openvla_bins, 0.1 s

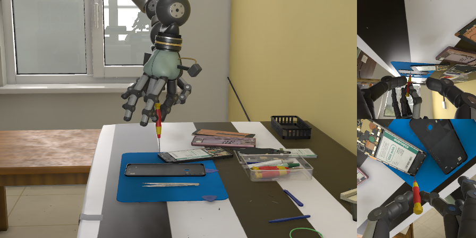R -45 -10 1180, -14 97 19, -58 8 -81, 5, tips 0 -12 144, 23 78 145, 0 11 145, -23 78 145. L -34 -38 1350, 3 85 -53, 100 -1 5, 29, tips 0 24 129, 23 -102 129, 0 -23 131, -23 -103 129. Base. Camera 1051, 0 -97 -22

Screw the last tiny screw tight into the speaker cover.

129 128 128 129 170 137 0 128 128 128 128 128 128 128 128 128 128 128 128 128 128 128 128 128 128 59 128 128 128 128 128 128 128 128 128 128 128 128 128 128 128
